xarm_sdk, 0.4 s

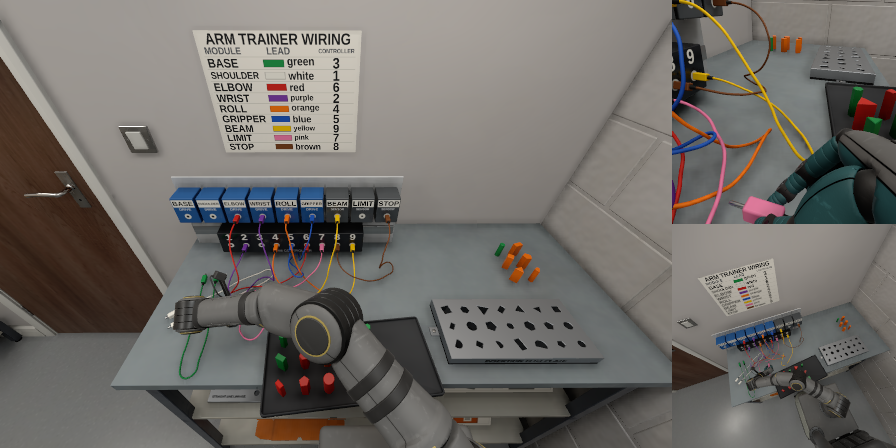R 445 326 53, 67 -7 -74, -13 -99 -2, 2, tips 13 28 105, 13 48 106, 5 37 55. Base. Camera 25 160 667, 77 -1 -63, -1 -100 0
arm.set_servo_cartesian([445.0, 325.6, 52.8, -178.2, -42.0, -8.8])
arm.set_gripper_position(24)
arm.move_thumb(13.1, 28.0, 104.8)
arm.move_index(13.2, 48.5, 105.8)
arm.move_middle(5.1, 37.3, 54.5)
base.move(0.0, 0.0, 0.0)

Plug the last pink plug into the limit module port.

arm.set_servo_cartesian([466.5, 311.3, 119.3, -160.4, -50.5, -14.7])
arm.set_gripper_position(0)
arm.move_thumb(14.8, 35.3, 102.8)
arm.move_index(14.2, 41.3, 103.9)
arm.move_middle(5.2, 37.3, 54.8)
base.move(0.0, 0.2, 0.0)
